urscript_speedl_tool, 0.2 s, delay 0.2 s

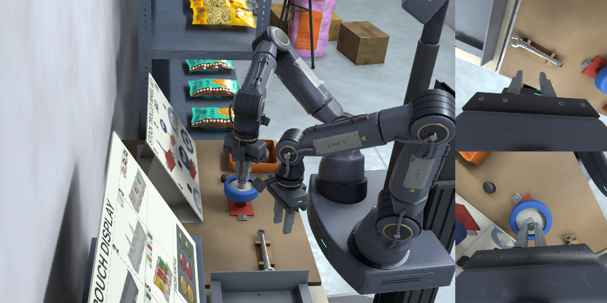R 95 921 1370, 0 100 0, 85 0 -53, 12. L 189 909 1149, 0 100 -1, -44 1 90, 35. Camera 1025, 3 52 85, 100 -6 0

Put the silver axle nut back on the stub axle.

speedl(in_tool([0.001, 0.001, 0.002, 0.03, -0.02, 2.08]), a=5) # right
rq_move(255) # right
speedl(in_tool([0.000, 0.000, 0.000, 0.00, 0.00, 0.00]), a=5) # left
rq_move(175) # left
